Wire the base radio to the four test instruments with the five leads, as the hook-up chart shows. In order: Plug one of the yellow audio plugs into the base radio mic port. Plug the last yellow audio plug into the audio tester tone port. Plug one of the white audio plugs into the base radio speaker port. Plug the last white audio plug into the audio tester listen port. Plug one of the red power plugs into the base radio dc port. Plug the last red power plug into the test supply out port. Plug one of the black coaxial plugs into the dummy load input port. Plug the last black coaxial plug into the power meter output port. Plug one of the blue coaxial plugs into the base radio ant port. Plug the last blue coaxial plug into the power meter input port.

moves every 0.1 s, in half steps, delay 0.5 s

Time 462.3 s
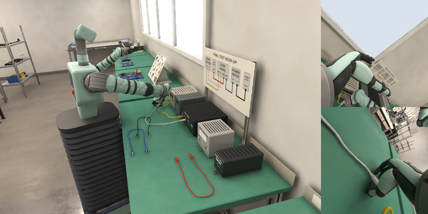C525 R482676637510597522410499543013t514521590i514557591m505536562e469609558 L451560665544482412411497455080t513510603i518411604m503411605e348606698

Rt500502500i500496501
Rt500503500i500496501
Ri500496501
Rt501501500i500498501
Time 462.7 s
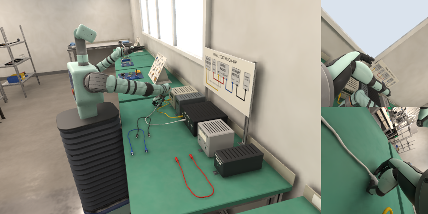C525 R482676637510597522410500543007t514525590i515553591m505536562e469609558 L451560665544482412411497455080t513510603i518411604m503411605e348606698

Rt501502499i500498499
Rt501506497i501495497m500500498
Rt502509495i502492495m500500497
Rt501508496i501492496
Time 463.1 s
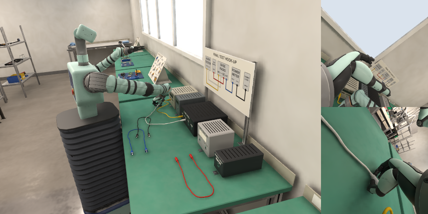C525 R482676637510597522410500543003t514527590i515549591m505536562e469609558 L451560665544482412411497455080t513510603i518411604m503411605e348606698

Rt501509497i501491497m500500497
Rm500500497
hold
Rm500500497
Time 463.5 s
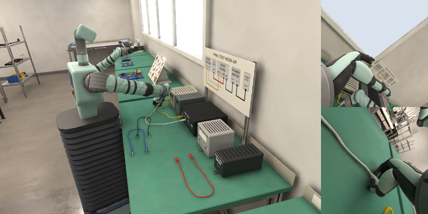C525 R482676637510597522410500543001t515528589i516548590m505536561e469609558 L451560665544482412411497455080t513510603i518411604m503411605e348606698

R501498497
R501484497
R501466497501502497500t501509496m500500498
R500460496503510497500t501505498i501494497
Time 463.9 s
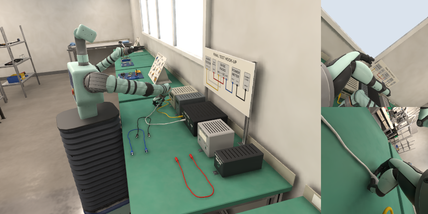C525 R482676637510597522410500543001t515528589i515548590m505536557e469609558 L451560665544482412411497455080t513510603i518411604m503411605e348606698

R499464492504520499500t501502499i501497498m500501498
R498470490503528501500t501503499i501496498
R500474489503534501500e525474460
R499476487503536501500t500505498i501495497e524470463
R500480485503534503500t500506498e520472464
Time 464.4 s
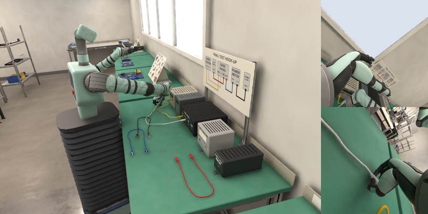C525 R483672637512597522410501545001t514529590i515548591m505536554e473606554 L451560666544482412411497455080t513510603i518411604m503411605e348606698

R502482482503534503500t501507497i501493496
R501484480501534502500t501508497
R500486478499534503500t501509496i501492495
R501490476499534503500i502491495
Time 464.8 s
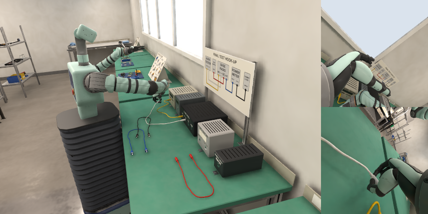C525 R483666635517596520423500564002t515528590i516548591m505537553e479600545 L451560665544482412411497455080t513510603i518411604m503411605e348606698

R501494476499534503500t501510496i502490495
R501494476498534501500
R501496476498532501500
R499498475499530503500e498462505
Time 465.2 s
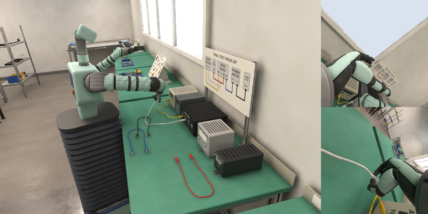C525 R483663632521596516442498582001t514528590i515548591m505537553e482592539 L451560665544482412411497455080t513510603i518411604m503411605e348606698

R500502472498520501500e502490493
R502508471497510499500e504504483
R504510477t502508497i500491495
R501506487t502505498i499494497
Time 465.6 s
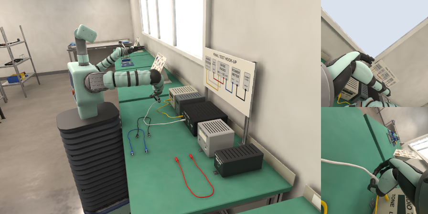C525 R484662627523597510465499594001t514529590i517547591m505537553e483579539 L451560665544482412411497455080t513510603i518411604m503411605e348606698

Rt502504498i500495497
R499500496t502504498
R499498496
hold
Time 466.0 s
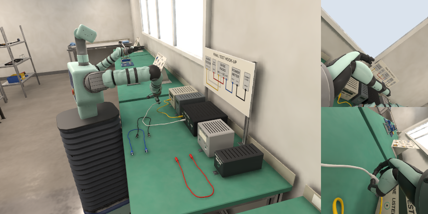C525 R485664621524597506477500597001t513529590i517547591m505537553e483578536 L451560665544482412411497455080t513510603i518411604m503411605e348606698

hold
R508480499501502502500
R520464501499502503500
R534466504499502503500e493462516
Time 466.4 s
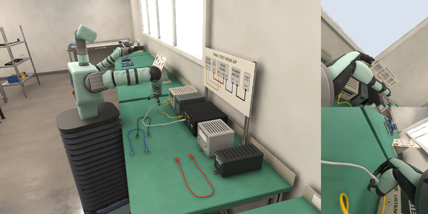C525 R485665620524597506477500597002t514528590i516547591m505537553e484579536 L451560665544482412411497455080t513510603i518411604m503411605e348606698

R542474507499504503500e499498503
R546486508499504503500t501506498e504530494
R549496509t501507498i501494497e504546490
R545510506501502502500t501508497i501493496e502552499
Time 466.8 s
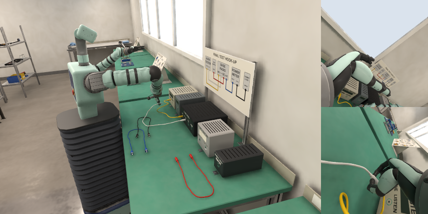C525 R487662620523597505478500598002t515527590i516547591m505537553e483574537 L451560665544482412411497455080t513510603i518411604m503411605e348606698

R536520505501504504500t501509496i502492495
R520528503501504502500t501510495i502491494
R506532500500502500500t501511495i502490494
R500520500
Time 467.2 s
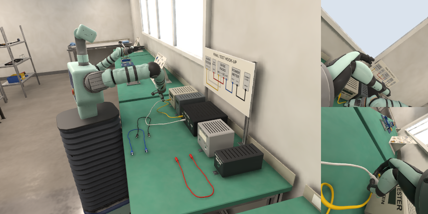C525 R496658622521598504480500598002t515527590i516547591m505537553e483577537 L451560665544482412411497455080t513510603i518411604m503411605e348606698

R499508498t501510496i500491496
Rt501506497i500494497
Rt501505498i501495498
hold
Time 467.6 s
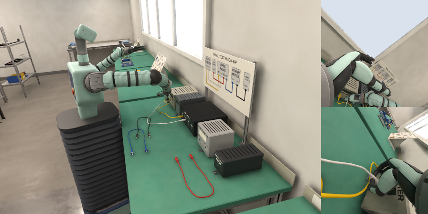C525 R503664624519598503482500598001t515528590i517547591m505537553e483587538 L451560665544482412411497455080t513510603i518411604m503411605e348606698

hold
R503496497
R507494495
R505496496
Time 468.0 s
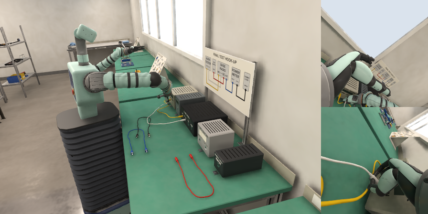C525 R503666624519598504482500598001t514528590i515547592m505537553e483588538 L451560665544482412411497455080t513510603i518411604m503411605e348606698

R504496499
R504496499
R504496499
R504496499
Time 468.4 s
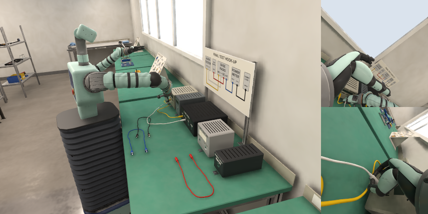C525 R504666624519598503482500598002t514528590i516547592m505537553e483588538 L451560665544482412411497455080t513510603i518411604m503411605e348606698

R504496499t501506497i501494497
R506498500t501507497i501493496
R508498499t500508496i501492496
Rt500510496i501492495
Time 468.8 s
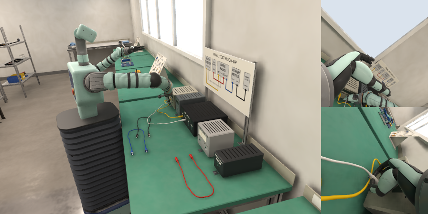C525 R505666624519598503482500598002t514528590i516547592m505537553e483589538 L451560665544482412411497455080t513510603i518411604m503411605e348606698

Rt500511495i502491495
Ri502490494
hold
hold
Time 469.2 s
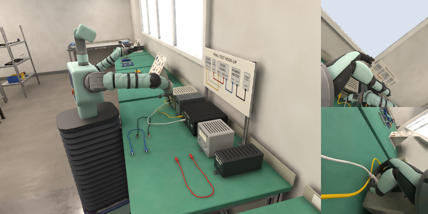C525 R505666624519598504482500598001t516528590i516547592m505537553e482590538 L450560665544482412411497455080t513510603i518411604m503411605e348606698

Rt499511495
hold
hold
R495498498
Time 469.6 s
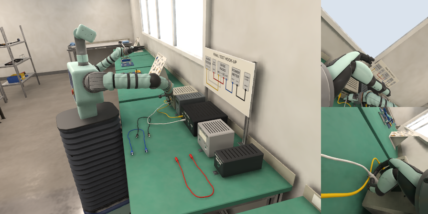C525 R506666624519598504482500598001t517529590i519547592m505537553e482590538 L451560665544482412411497455080t513510603i518411604m503411605e348606698

R487498494
R487498494t501509496i498491495
R490496496t502505498i497494497
Rt502504498i496495497
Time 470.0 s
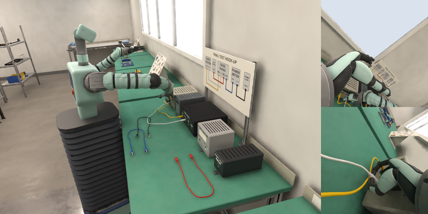C525 R506666624519598504482500598001t517529590i520547592m505537553e482590538 L451560665544482412411497455080t513510603i518411604m503411605e348606698

hold
Rt502505498
hold
hold
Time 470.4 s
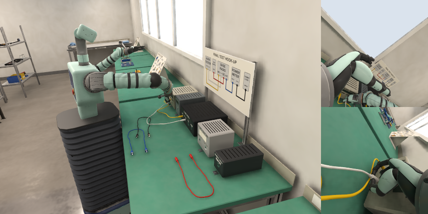C525 R504666624519598504482500598000t513529590i520547592m505537553e483588538 L451560665544482412411497455080t513510603i518411604m503411605e348606698

R499498496
R500500494
R502500495
R503498497
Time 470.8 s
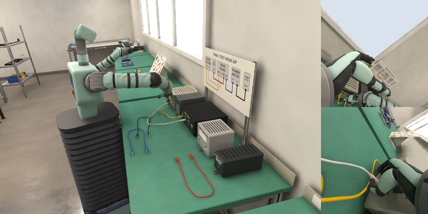C525 R504666624519598504482500598002t515528591i515547592m505537553e483588538 L451560665544482412411497455080t513510603i518411604m503411605e348606698

R504496499
R504496499
R504496499
hold
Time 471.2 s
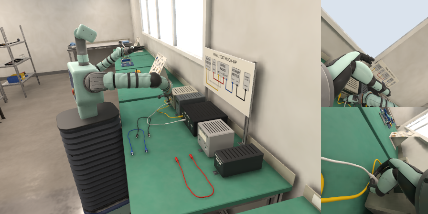C525 R504666623519598503482500598002t515528591i515547592m505537553e483589537 L451560665544482412411497455080t513510603i518411604m503411605e348606698

R504498499
R506498498i501495497
R506496498t500507497i501494497
R508496499t499508496i501493496
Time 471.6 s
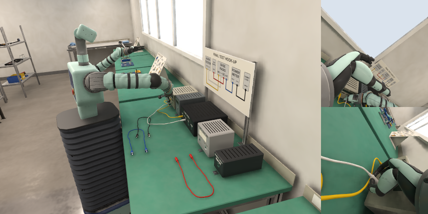C525 R505666623519598504482500598002t515528591i515547592m505537553e483590537 L451560665544482412411497455080t513510603i518411604m503411605e348606698

Rt500509496i502492496
Rt499510495i502491495
Rt499511495i502490494
hold
